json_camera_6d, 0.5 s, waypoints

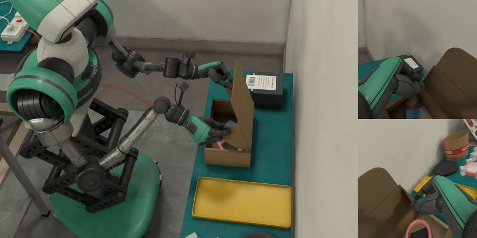R 151 38 1360, 87 10 48, 28 71 -65, 0, tips 16 39 125, 16 54 126, 7 45 63, -10 43 55, -22 42 50. L 186 -122 1495, 75 66 0, -57 65 -50, 0, tips 18 -36 124, 18 -53 126, 6 -45 63, -10 -43 56, -22 -42 51. Base. Camera 1236, -9 -66 -75
{"right": {"position": [0.151, 0.038, 1.360], "rotation": [0.401, -0.699, -0.591, 0.276, 0.708, -0.650], "gripper": 0.000, "thumb": [0.016, 0.039, 0.125], "index": [0.016, 0.054, 0.126], "middle": [0.007, 0.045, 0.063], "ring": [-0.010, 0.043, 0.055], "little": [-0.022, 0.042, 0.050]}, "left": {"position": [0.186, -0.122, 1.495], "rotation": [0.325, -0.374, -0.869, -0.575, 0.651, -0.496], "gripper": 0.000, "thumb": [0.018, -0.036, 0.124], "index": [0.018, -0.053, 0.126], "middle": [0.006, -0.045, 0.063], "ring": [-0.010, -0.043, 0.056], "little": [-0.022, -0.042, 0.051]}, "base": [0.000, 0.000, 0.000]}

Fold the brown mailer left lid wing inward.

{"right": {"position": [0.123, 0.073, 1.414], "rotation": [0.324, -0.706, -0.630, 0.281, 0.707, -0.649], "gripper": 0.000, "thumb": [0.017, 0.050, 0.121], "index": [0.018, 0.041, 0.121], "middle": [0.007, 0.045, 0.063], "ring": [-0.011, 0.044, 0.055], "little": [-0.021, 0.041, 0.051]}, "left": {"position": [0.156, -0.079, 1.544], "rotation": [0.259, -0.428, -0.866, -0.589, 0.640, -0.493], "gripper": 0.000, "thumb": [0.016, -0.048, 0.120], "index": [0.019, -0.039, 0.121], "middle": [0.006, -0.045, 0.063], "ring": [-0.011, -0.043, 0.056], "little": [-0.022, -0.042, 0.051]}, "base": [0.000, 0.000, 0.000]}
